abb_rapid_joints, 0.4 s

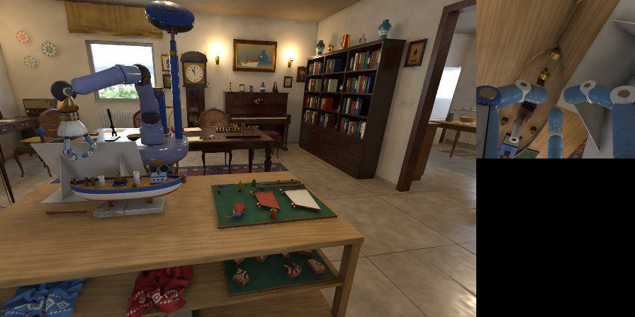R joints -10 46 -53 81 38 72 138, 554 -196 232, 0 0 -100, -100 7 0, 22, tips 0 -19 132, 16 10 132, -17 10 133. Torso joints 576. Base. Camera 1483 253 507, -93 19 -31, 20 98 2
MoveAbsJ [-10.3,45.8,-53.4,80.7,37.5,72.0,138.0], vmax, fine, tool0;
g_MoveTo 22.1;
Set_thumb [0.0,-19.1,132.5];
Set_index [16.2,9.7,132.4];
Set_middle [-16.7,9.6,132.7];
Set_torso [576.0];
Set_base [0.0,0.0,0.0];

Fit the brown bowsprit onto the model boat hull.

MoveAbsJ [-10.5,45.7,-53.5,80.9,37.5,71.9,138.1], vmax, fine, tool0;
g_MoveTo 22.2;
Set_thumb [0.0,-19.4,131.9];
Set_index [16.5,9.7,132.8];
Set_middle [-17.0,9.8,132.8];
Set_base [3.0,-92.5,0.0];
